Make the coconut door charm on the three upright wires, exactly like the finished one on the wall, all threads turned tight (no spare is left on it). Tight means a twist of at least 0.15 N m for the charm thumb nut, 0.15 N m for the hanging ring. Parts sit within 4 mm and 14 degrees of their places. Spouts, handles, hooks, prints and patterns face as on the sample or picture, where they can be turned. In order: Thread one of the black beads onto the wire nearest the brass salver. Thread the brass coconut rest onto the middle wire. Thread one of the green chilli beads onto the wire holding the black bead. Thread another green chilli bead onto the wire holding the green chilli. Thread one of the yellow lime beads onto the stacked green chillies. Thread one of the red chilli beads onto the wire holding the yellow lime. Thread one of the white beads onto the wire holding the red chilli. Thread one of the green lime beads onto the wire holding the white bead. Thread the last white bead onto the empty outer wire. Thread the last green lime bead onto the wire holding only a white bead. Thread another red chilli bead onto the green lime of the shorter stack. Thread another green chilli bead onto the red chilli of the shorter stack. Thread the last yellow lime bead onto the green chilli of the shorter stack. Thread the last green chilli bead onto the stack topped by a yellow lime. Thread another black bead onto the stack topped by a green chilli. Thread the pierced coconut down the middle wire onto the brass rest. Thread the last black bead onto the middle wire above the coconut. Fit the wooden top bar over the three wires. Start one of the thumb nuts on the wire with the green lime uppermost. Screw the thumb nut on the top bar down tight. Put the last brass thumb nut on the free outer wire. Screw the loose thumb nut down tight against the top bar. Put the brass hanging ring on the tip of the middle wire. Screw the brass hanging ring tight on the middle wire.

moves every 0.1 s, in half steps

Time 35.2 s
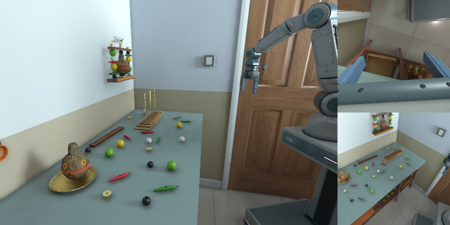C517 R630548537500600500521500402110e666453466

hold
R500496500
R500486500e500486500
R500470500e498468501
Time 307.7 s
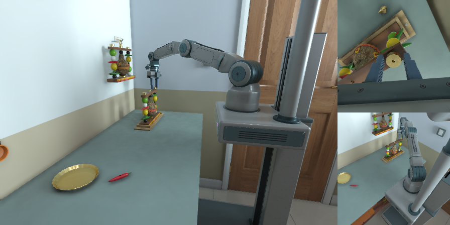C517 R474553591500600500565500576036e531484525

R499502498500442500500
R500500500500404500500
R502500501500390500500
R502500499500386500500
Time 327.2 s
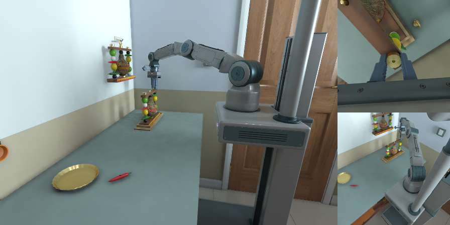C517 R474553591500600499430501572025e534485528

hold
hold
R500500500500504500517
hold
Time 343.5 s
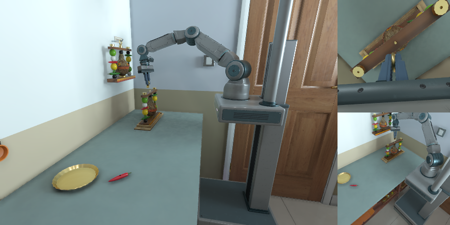C517 R465542568515598486432500427006e540461565

R500500487500492500500
hold
hold
hold
hold
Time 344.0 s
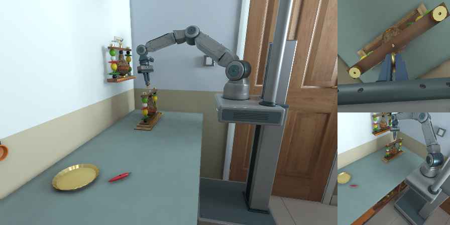C517 R465542566516598486435500424006e540461564

R510502493
R520504484
R521508481
R516512485
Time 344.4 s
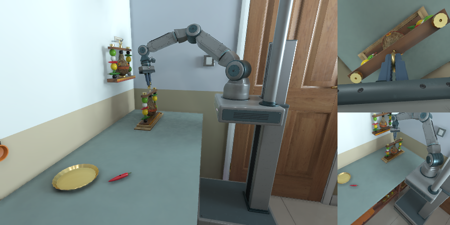C517 R468543563516598487435500424006e542458564

hold
R504502499
hold
R500500500
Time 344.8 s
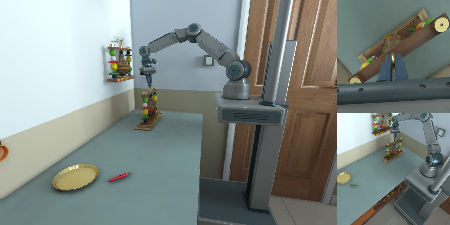C517 R469544562516598486435500424006e543457564

hold
R498504501
R500508500
R500510500
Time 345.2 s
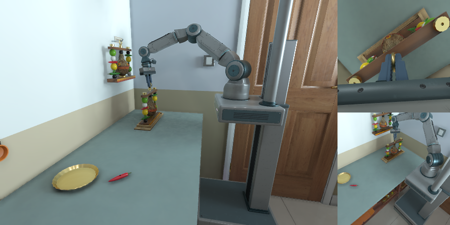C517 R469545563516598486435500424006e542458564

R500510500
R500510500
R498512501
R498512501
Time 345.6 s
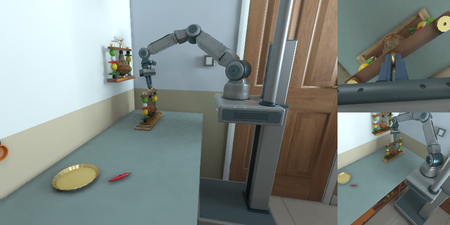C517 R469547562516598486435500424006e542459564

R500508500
R500500500
hold
hold
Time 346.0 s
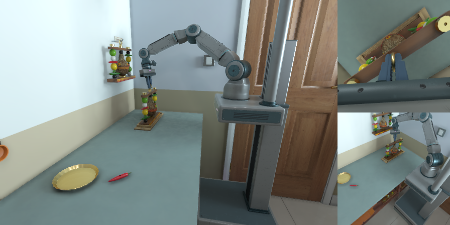C517 R469547562516598486435500424006e542459564

hold
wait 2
R498500501500500500540
R498500501500500500540
R500500500500500500540
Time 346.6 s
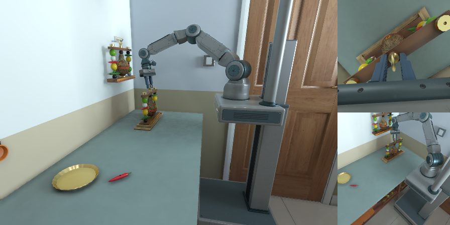C517 R469547563516598486435500424038e542459564

R502500499500500500512
R500500500503500503500
R499500502510500512500
R499500502516500518500
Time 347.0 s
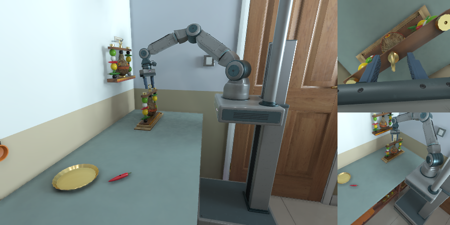C517 R469548563514598488435500424050e543457564

R499500502519500521500
R499502502514486519500
R498500501507448510500
R500500500501412504500
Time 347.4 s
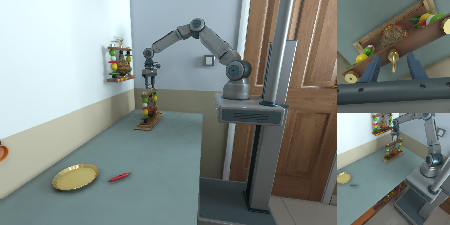C517 R468548563501600499442500419050e547451561

R500500500500396500500e510518534
R501500502500394500500
R501500502500394500500
R500500500500396500500
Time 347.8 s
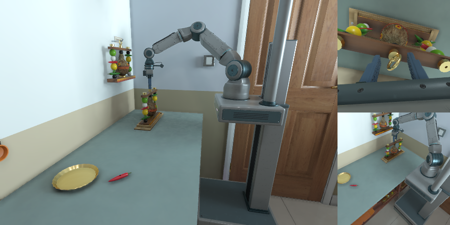C517 R468548563500600500523500403050e549455568

R499500498500396500500e507526531
R500500500500394500500
R501500502500394500500
R500500500500394500500
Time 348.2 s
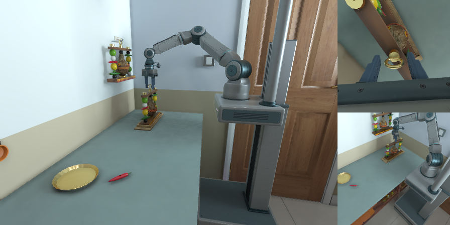C517 R468548563500600500579500439050e551460574

R499500498500394500500e504530528
R500500500500408500500
R501500502500446500500
R500500500
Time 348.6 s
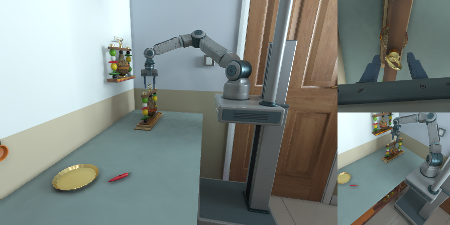C517 R468548563500600500600500505050e552464579

hold
hold
R500500500500500500460
R500500500500500500460
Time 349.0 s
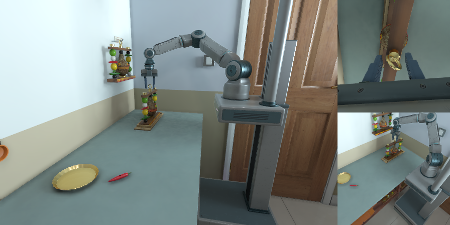C517 R468548563500600500600500508027e552464579

R500500500500500500460
R501500498500502500494
hold
R499500498500500500500
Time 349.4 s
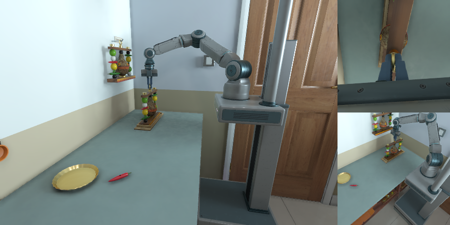C517 R468548563500600500600500507006e552464578

R500500500500514500500
R500500500500558500490
R499500498500600500500e496478478
R499500498500618500500
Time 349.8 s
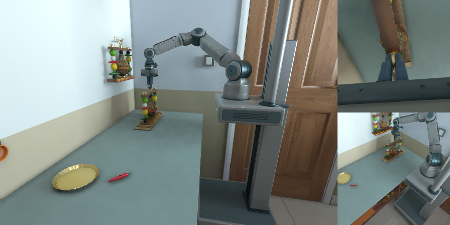C517 R468548563500600500595500468006e551461576

R499500498500620500500
R499500498500620500500e493474471
R498500501500620500500
R498500501500620500500
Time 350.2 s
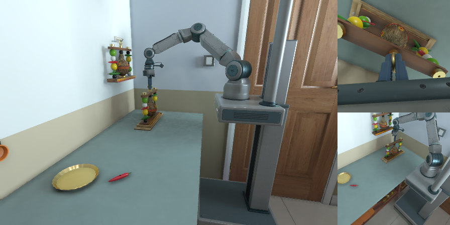C517 R468548563500600500535500406006e550456569

R498500501500620500500
R500500500500620500500e493480469
R498500501500620500500
R498500501500620500500
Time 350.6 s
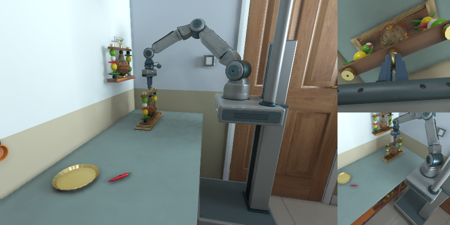C517 R468548563500600500449500414006e548451562

R498500501500620500500e492482467
R501500502502620499500
R501500502500620500500
R501500502500620500500e492488467
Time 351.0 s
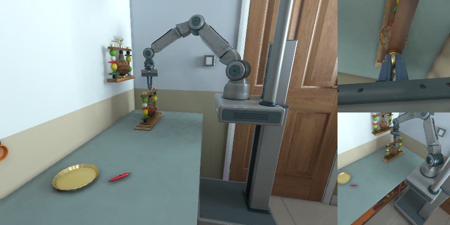C517 R468548563500600500400500496006e545447554

R501500502502620499500
R501500502500620500500
R501500502500620500500e489492470
R501500502502620499500
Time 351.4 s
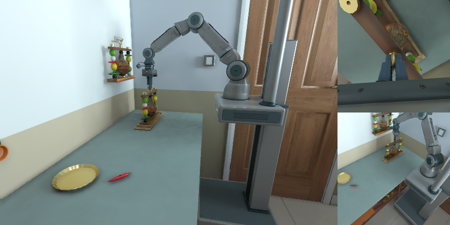C517 R468548563500600500434500575006e543445547

R501500502502604499500
R501500502500560500500
R502500501500520500500
hold
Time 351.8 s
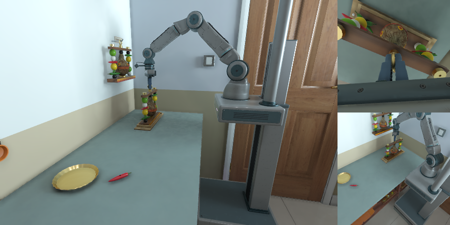C517 R468548563500600500467500595006e542445543

hold
R501500502500498500540
R501500502500498500540
R500500500500500500525
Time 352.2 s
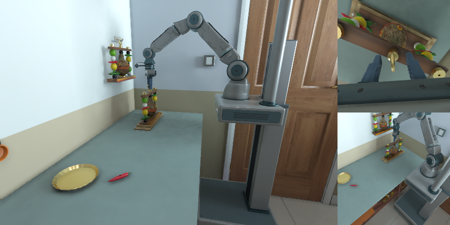C517 R468548563500600500467500594047e542445543

hold
hold
hold
R502500499500484500500
R502500499500442500500e506504521
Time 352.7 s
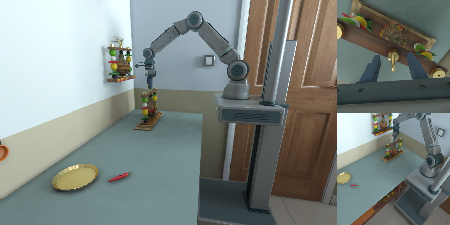C517 R468548563500600500466500594050e542445543

R500500500500406500500
R500500500500390500500
R500500500500386500500e510508534
R500500500500386500500
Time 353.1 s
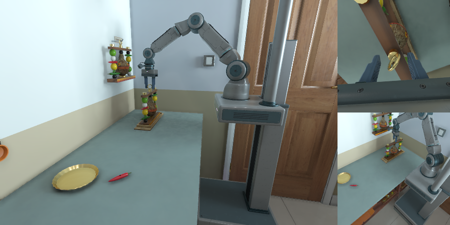C517 R468548563500600500409500542050e544446549

R501500502500386500500
R500500500500386500500e510512534
R499500498500386500500
R500500500500386500500
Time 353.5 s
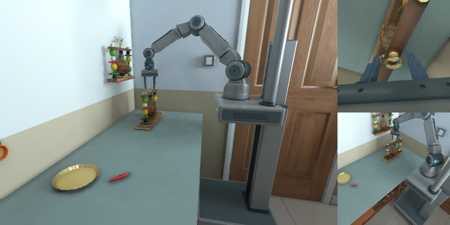C517 R468548563500600500408500460050e546448557

R500500500500386500500e508518535
R500500500500386500500
R500500500500386500500
R500500500500386500500e508522535
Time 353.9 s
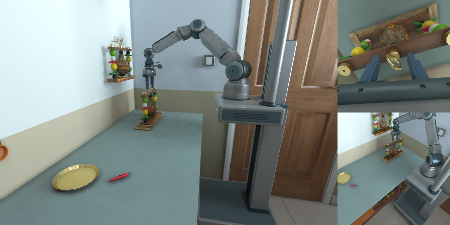C517 R468548563500600500460500409050e548452563

R499500498500388500500
R501500502500388500500
R500500500500386500500e506524534
R500500500500386500500
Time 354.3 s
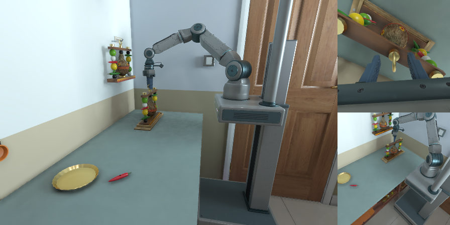C517 R468548563500600500541500409050e550457571

R500502500500386500500
R500502500500386500500e505530530
R499500498500386500500
R501500502500386500500
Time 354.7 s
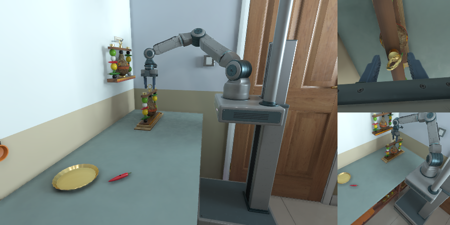C517 R468548563500600500598500481050e551463577

R500500500500386500500e505528524
R500500500500386500500
R500500500500386500500e503532524
R500500500500386500500
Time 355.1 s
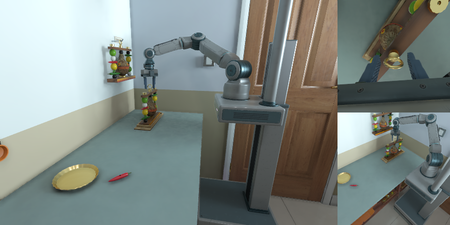C517 R468548563500600500579500561050e552469582

R500500500500400500500
R499500498500442500500
hold
hold
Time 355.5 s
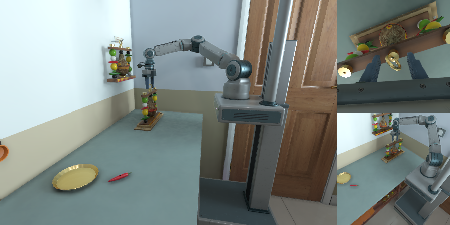C517 R468548563500600500543500590050e552472584

hold
R500500500500500500460
R500500500500500500460
R500498500500500500463
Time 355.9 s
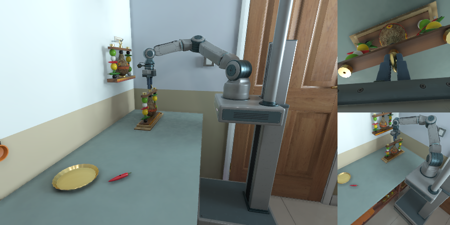C517 R468548563500600500543500590005e552472584

hold
hold
hold
hold
hold
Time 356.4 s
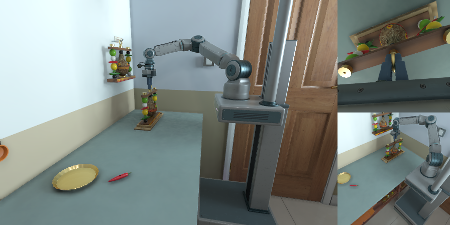C517 R468548563500600500543500590006e552472584

R500498500500514500500e502502501
R500498500500556500500
R500498500500596500500
R500498500500612500500e499472482
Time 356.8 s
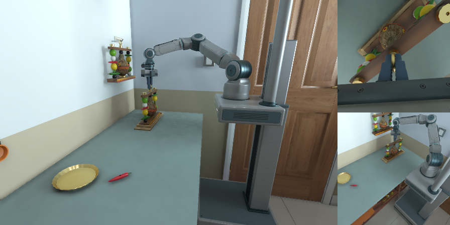C517 R468548563500600500580500559006e552469582

R500498500502614499500
R500498500502614499500
R500498500502614499500e497472476
R500500500502614499500
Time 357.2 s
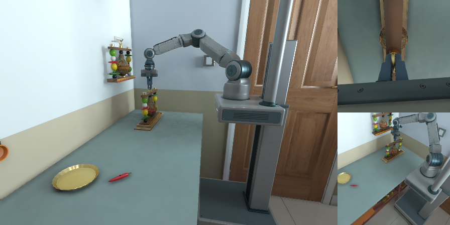C517 R468548563500600500599500490006e551463578

R500500500500614500500
R500500500500614500500e494472473
R500500500500614500500
R500498500500614500500e493476471
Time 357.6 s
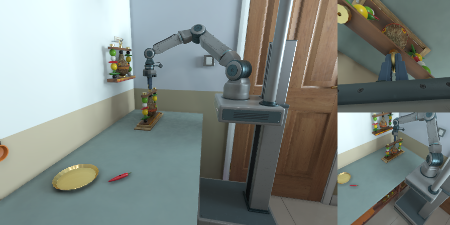C517 R468548563500600500549500413006e550457572

R500498500500614500500
R500498500500614500500
R500500500500614500500e491480469
R498498501500614500500
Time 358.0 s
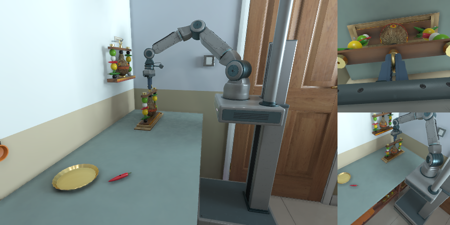C517 R468548563500600500468500405006e549452565

R498498501500614500500
R498500501500614500500e490484467
R500500500500614500500
R500500500500614500500
